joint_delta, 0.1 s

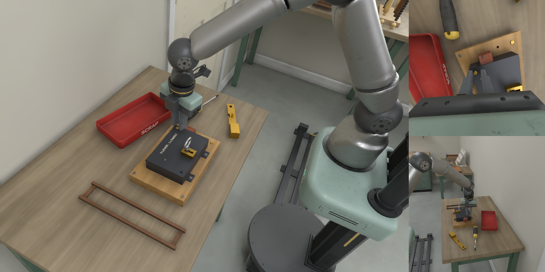R joints -14 33 13 97 -9 52 -46, 531 215 89, 0 0 -100, -97 23 0, 16. Torso joints 477. Camera 268 756 665, 22 -66 -72, -90 -43 12

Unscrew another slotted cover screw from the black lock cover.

R499506498495499496503500
